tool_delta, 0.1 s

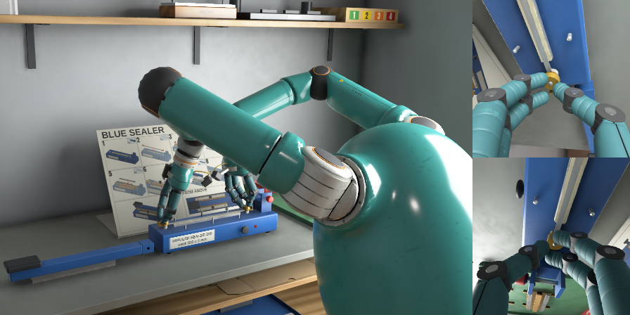R 38 487 1457, 26 95 17, -72 7 69, 0, tips 0 -11 146, 12 10 147, -12 0 143. L -166 487 1332, -33 94 8, 20 15 -97, 4, tips 0 10 146, 12 -12 147, -12 -10 147. Base. Camera 578, 1 24 97, 100 -2 0

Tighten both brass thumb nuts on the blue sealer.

R494500502501498528500t500500500i500498500m500508504 L498500502499501536497t500499500i500503499m500500500 B500500500
